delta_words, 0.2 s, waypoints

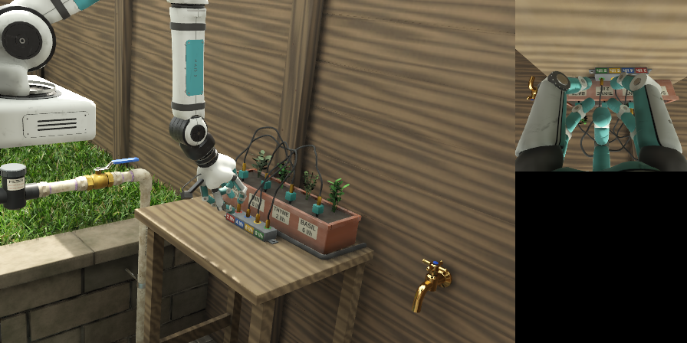R -15 484 1259, 47 79 41, 10 -50 86, 35, tips 0 -37 147, 35 -11 147, 11 15 146, 13 -17 93, -18 -6 147. Camera 1432, 3 31 95, 100 -10 0

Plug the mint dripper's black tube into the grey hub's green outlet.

done
